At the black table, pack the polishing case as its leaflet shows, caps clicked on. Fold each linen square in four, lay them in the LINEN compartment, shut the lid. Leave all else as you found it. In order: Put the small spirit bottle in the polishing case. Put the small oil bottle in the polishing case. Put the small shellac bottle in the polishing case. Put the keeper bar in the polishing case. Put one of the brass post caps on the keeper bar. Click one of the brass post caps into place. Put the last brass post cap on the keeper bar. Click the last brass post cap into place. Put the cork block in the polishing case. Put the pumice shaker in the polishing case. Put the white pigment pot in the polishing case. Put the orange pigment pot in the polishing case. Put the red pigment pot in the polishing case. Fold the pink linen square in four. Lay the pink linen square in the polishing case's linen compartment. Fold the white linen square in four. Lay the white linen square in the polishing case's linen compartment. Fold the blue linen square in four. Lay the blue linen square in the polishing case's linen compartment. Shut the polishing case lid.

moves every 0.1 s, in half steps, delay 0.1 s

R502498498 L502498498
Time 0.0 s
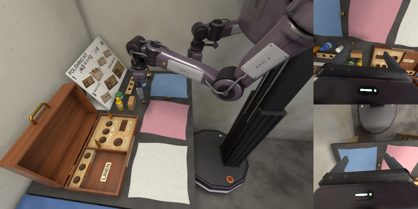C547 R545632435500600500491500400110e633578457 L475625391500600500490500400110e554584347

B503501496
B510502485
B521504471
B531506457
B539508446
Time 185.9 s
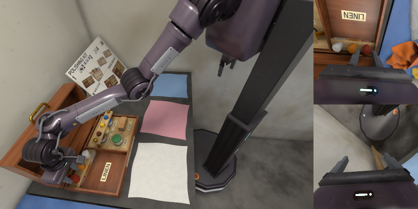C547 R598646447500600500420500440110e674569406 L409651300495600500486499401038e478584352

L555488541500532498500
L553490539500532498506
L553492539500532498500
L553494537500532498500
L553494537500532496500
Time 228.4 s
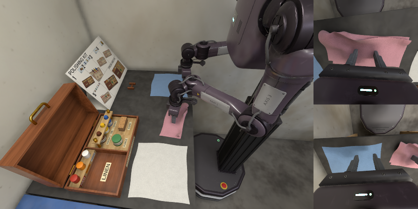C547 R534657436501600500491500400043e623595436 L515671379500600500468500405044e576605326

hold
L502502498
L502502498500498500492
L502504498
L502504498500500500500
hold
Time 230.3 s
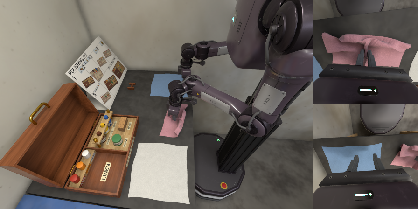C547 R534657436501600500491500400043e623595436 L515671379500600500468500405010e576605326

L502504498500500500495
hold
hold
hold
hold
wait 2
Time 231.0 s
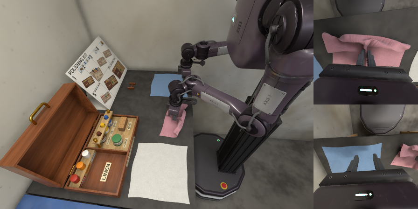C547 R534657436501600500491500400043e623595436 L515671379500600500468500405009e576605326

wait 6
L502504498500500500511
L502502498
hold
hold
hold
L502500498
L502502498500500500516
hold
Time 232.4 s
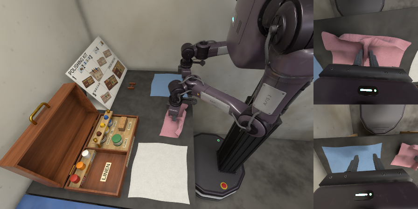C547 R534657436501600500491500400043e624595436 L515671379500600500468500405033e576605326

hold
hold
L502502498500500500517
hold
hold
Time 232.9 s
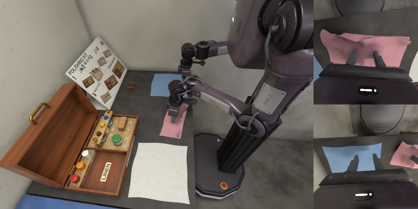C547 R534657436501600500491500400043e624595436 L515671380500600500468500405051e576605326

hold
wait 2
L502486498
L502474498
L502468498
L502470498
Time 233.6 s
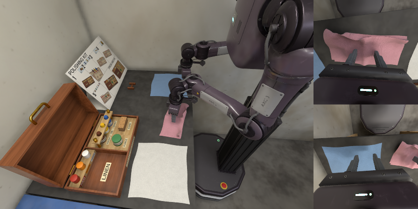C547 R534657436501600500491500400043e624595436 L515667379500600500468500405052e571605321

L502480498
hold
hold
L502500500
L502500498
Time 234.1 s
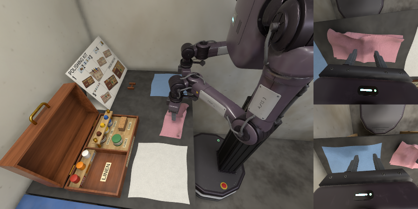C547 R534657436501600500491500400043e624595436 L515665379500600500468500405052e569605319

R498500510 L498502486500498500500
R494500522 L491504472502496500497
R491498534 L487506456502494500500
R489498544 L485506444502492500500
R487498546 L483508438502492500497
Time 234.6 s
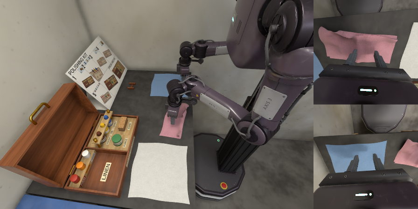C547 R532657443501600500491500400043e621597430 L512666371501600501472502404049e575605319

R487500546 L483508438502492500500
R489500544 L483506444502492500500
R491498538 L487506452502494500500
R495498528502500502500 L491506464502496500500
R496498518 L494504476500496502497
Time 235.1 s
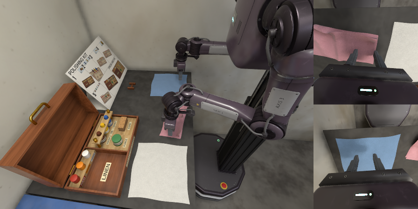C547 R529657453501600500491500400043e615599426 L508668357501600504478504403048e583604322

R498498510 L498500486
hold
L502500498500500500500
L502500500
hold
L500502500
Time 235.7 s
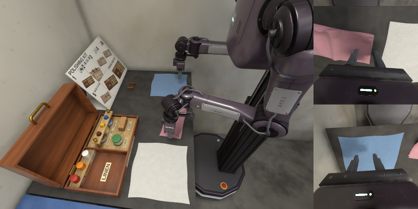C547 R528657455500600500491500400043e614599426 L507668355501600504479504402045e584603324

L500506500
L502508500
L504510498
L502510498
L502508500
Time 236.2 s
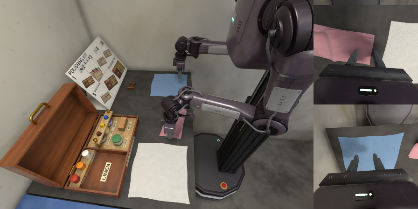C547 R528657455500600500491500400043e614599426 L507670355501600504479504402045e585603327

L502508500
L502508500
L502500500
hold
hold
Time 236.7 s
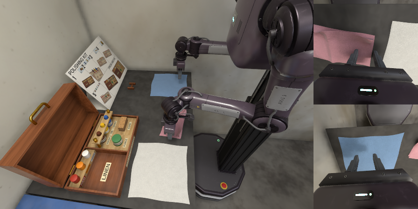C547 R528657455500600500491500400043e614599426 L507671355501600503479503402045e585603327

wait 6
L502502498
L502502498500500500495
L502502500
L502502504502500500489
L502502506
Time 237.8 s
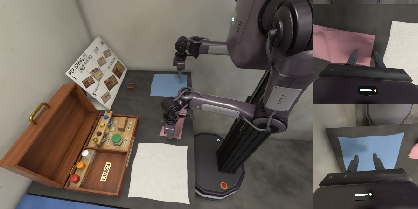C547 R528657455500600500491500400043e614599426 L507672355501600503479503402043e585603327

L502502508502500500492
L502502508
L502502508500500500494
L504502508
L504502504500500500495
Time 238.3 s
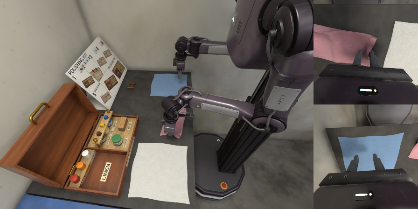C547 R528657455500600500491500400043e614599426 L507672357501600503479503402022e585603328

L504502506
L502502504500500500495
L502502506
L502504504500500500496
L504504506
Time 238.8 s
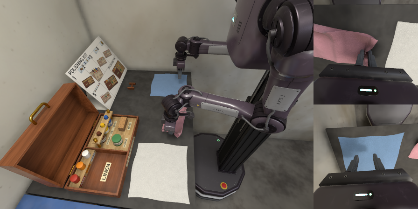C547 R528657455500600500491500400043e614599426 L508671358501600504479504402008e585603328

L504502508
L504502508
L504502506
L504502506
hold
